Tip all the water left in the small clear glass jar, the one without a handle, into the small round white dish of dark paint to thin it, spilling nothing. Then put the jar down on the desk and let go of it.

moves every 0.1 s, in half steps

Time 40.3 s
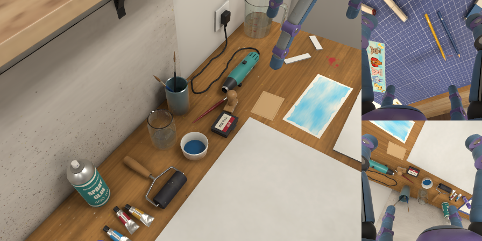C552 R557590365500600500420500440195t500390679i609500679m500609679r391500679 L423655200500600500538500593196t500610679i610500679m500390679r390500679

Rt500501500i499500500m500499500r501500500
R494508505498496505500t500512500i488500500m500488500r512500500
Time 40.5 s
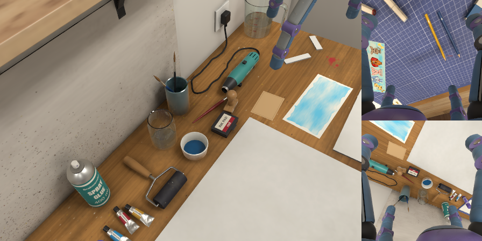C552 R557590365500600500420500440195t500391679i609500679m500609679r391500679 L423655200500600500538500593196t500610679i610500679m500390679r390500679

R486518512499490514500
R476530519497484524500t500511500i489500500m500489500r511500500
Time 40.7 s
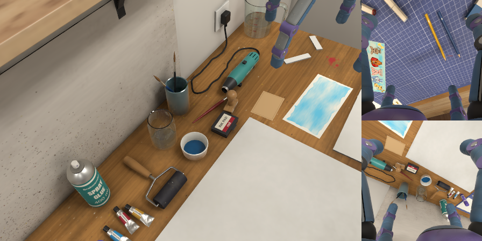C552 R555593366493600499423494436177t500401679i598500679m500598679r402500679 L423655200500600500538500593196t500610679i610500679m500390679r390500679

R466538522495480530500t500506499i490500499m500490499r510500499
R460542523496480531500t500505500i489500500m500489500r511500500
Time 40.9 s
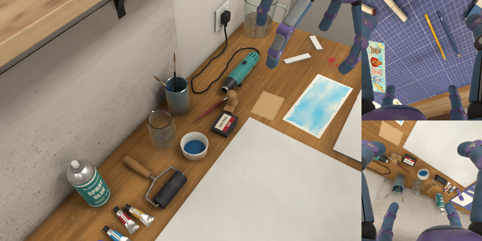C552 R551597369483598496429485431168t500405679i593500679m500593679r407500679 L423655200500600500538500593196t500610679i610500679m500390679r390500679

R456544523499480532500t500505500i489500500m500489500r511500500
R456544523500478534500t500506500i488500500m500488500r512500500
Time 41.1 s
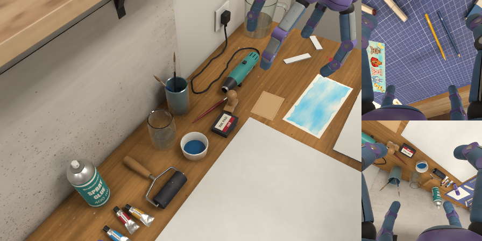C552 R546601371472596494437476426159t500408679i586500679m500586679r414500679 L423655200500600500538500593196t500610679i610500679m500390679r390500679

R454544524502478533500t500508500i489500500m500489500r511500500
R454540524503478532500t500508500i489500500m500489500r511500500
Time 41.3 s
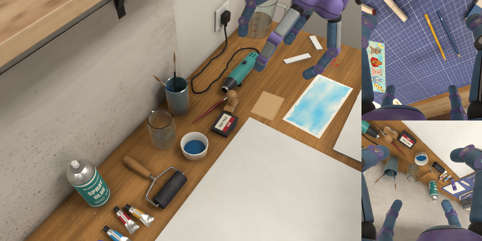C552 R541606373461592491447470421147t500413679i579500679m500579679r421500679 L423655200500600500538500593196t500610679i610500679m500390679r390500679

R459536526505478531500t500509500i488500500m500488500r512500500
R464532526507478530500t500509500i488500500m500488500r512500500
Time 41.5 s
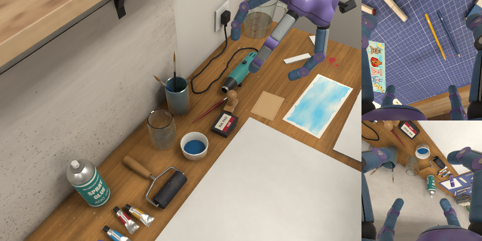C552 R537609376452587489458466416135t500418679i573500679m500573679r427500679 L423655200500600500538500593196t500610679i610500679m500390679r390500679

R467528527509480529500t500509500i488500500m500488500r512500500
R468526521510484528500t500509500i495500500m500495500r505500500
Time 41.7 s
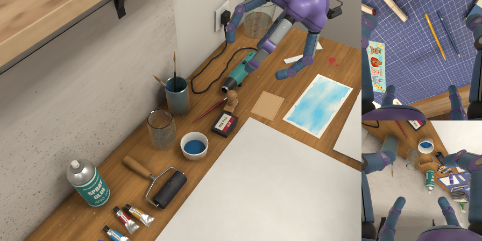C552 R533612378444582487468465412122t500424679i566500679m500566679r434500679 L423655200500600500538500593196t500610679i610500679m500390679r390500679

R470528516509486529500t500509500i496500500m500496500r504500500
R473530512509488529500t500511500i498500500m500498500r502500500
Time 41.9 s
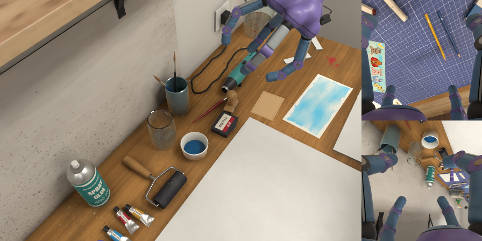C552 R531614379439578487474465410117t500428679i565500679m500565679r435500679 L423655200500600500538500593196t500610679i610500679m500390679r390500679

R473532512510490531500t500502500i494500499m500494499r506500499
R473530510511492530500t500504500i499500500m500499500r501500500
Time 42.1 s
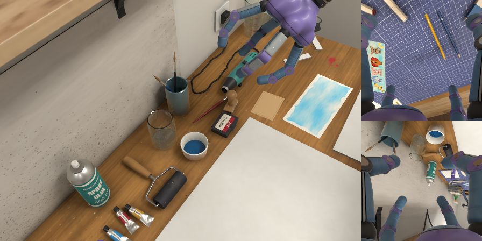C552 R527618381430570487484466408109t500433679i562500679m500562679r438500679 L423655200500600500538500593196t500610679i610500679m500390679r390500679

R474528507514494531500t500506499i491500499m500491499r509500499
R475526504519496531500t500514498i483500497m500483497r517500497
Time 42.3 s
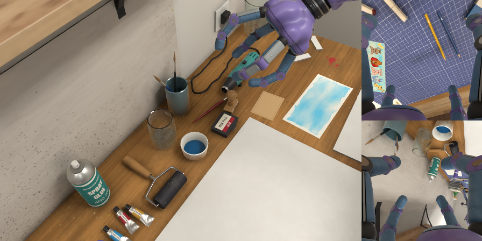C552 R524621381423562488490469405103t500437679i559500679m500559679r441500679 L423655200500600500538500593196t500610679i610500679m500390679r390500679

R475526500520500530500t500502500i498500500m500498500r502500500
R479522495521502527500i507500501m500507501r493500501
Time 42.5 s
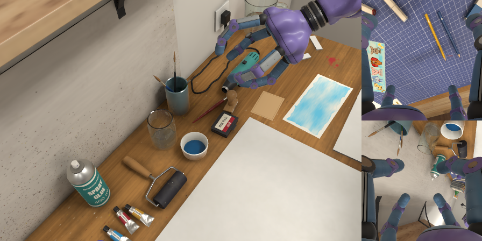C552 R522622381418556491492474404089t500443678i551500677m500551677r449500677 L423655200500600500538500593196t500610679i610500679m500390679r390500679

R483520493520504521500
R487518493518504518500
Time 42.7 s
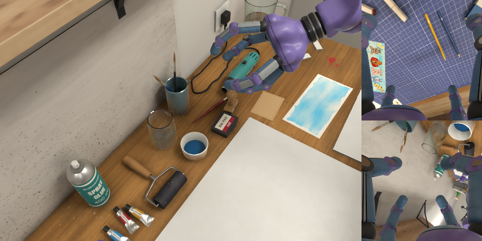C552 R520624381413549497493482402104t500437679i561500679m500561679r439500679 L423655200500600500538500593196t500610679i610500679m500390679r390500679

R491516491517506516500
R490516489522510516500
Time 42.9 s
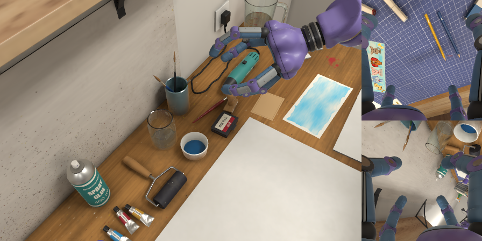C552 R519626380410544502492488401106t500437679i562500679m500562679r438500679 L423655200500600500538500593196t500610679i610500679m500390679r390500679

R489518488526514516500
R491518487527516513500
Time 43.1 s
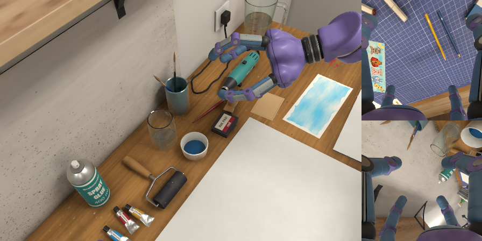C552 R518627379409539509489495401106t500437679i562500679m500562679r438500679 L423655200500600500538500593196t500610679i610500679m500390679r390500679

R491516487527518508500
R489508488524516503500
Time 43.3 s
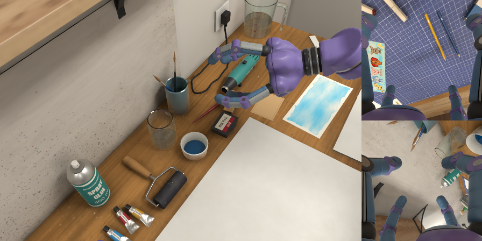C552 R517629378408534520481507402106t500437679i562500679m500562679r438500679 L423655200500600500538500593196t500610679i610500679m500390679r390500679

R489506488517512498500
R485508490513510495500
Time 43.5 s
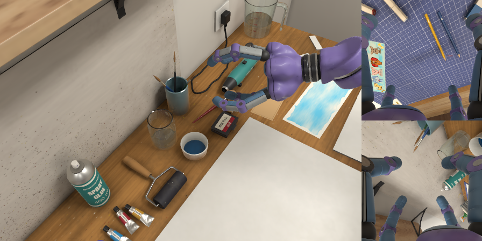C552 R516629378409533524478511403106t500437679i562500679m500562679r438500679 L423655200500600500538500593196t500610679i610500679m500390679r390500679

R480510488515510490500
R473512478518510484500
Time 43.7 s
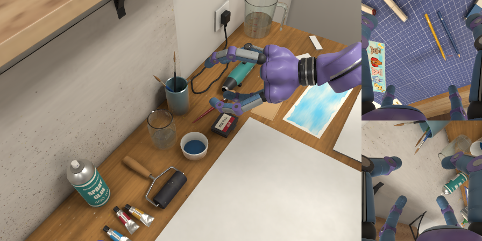C552 R514630377411535531474518405106t500437679i562500679m500562679r438500679 L423655200500600500538500593196t500610679i610500679m500390679r390500679

R464514474517506477500
R456514476516502474500
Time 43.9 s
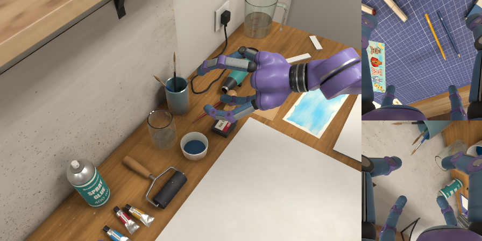C552 R511631375414539534474524407106t500437679i562500679m500562679r438500679 L423655200500600500538500593196t500610679i610500679m500390679r390500679

R450516481514498470500
R444520484511494465500
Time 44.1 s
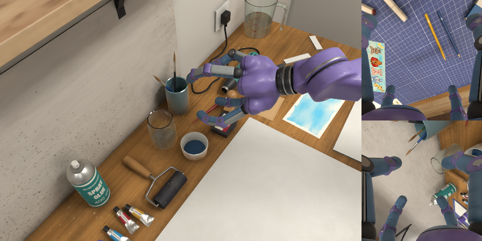C552 R505634373420548535479533408106t500437679i562500679m500562679r437500679 L423655200500600500538500593196t500610679i610500679m500390679r390500679

R442524488509490461500
R443526491506490461500
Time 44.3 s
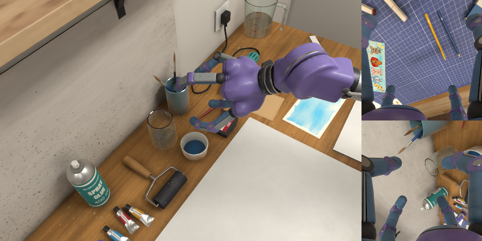C552 R500636372424556534486537408106t500437679i562500679m500562679r437500679 L423655200500600500538500593196t500610679i610500679m500390679r390500679

R443528491503490462500
R446528492503490462500
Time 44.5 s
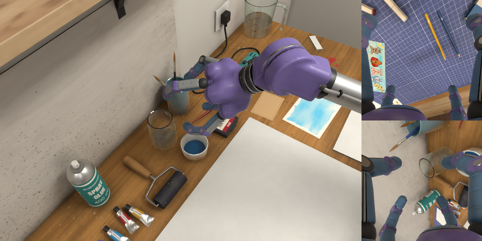C552 R493640370433567531497539408106t500437679i562500679m500562679r437500679 L423655200500600500538500593196t500610679i610500679m500390679r390500679

R448528491503492462500
R454526490502494465500
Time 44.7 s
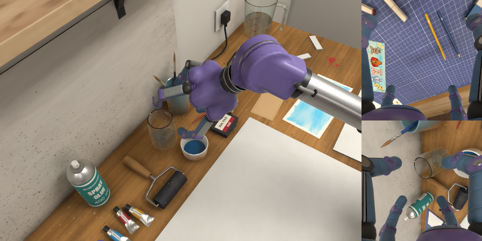C552 R488643369441575529506540409106t500437679i562500679m500562679r437500679 L423655200500600500538500593196t500610679i610500679m500390679r390500679

R462524493500494470500
R473520496500496475500
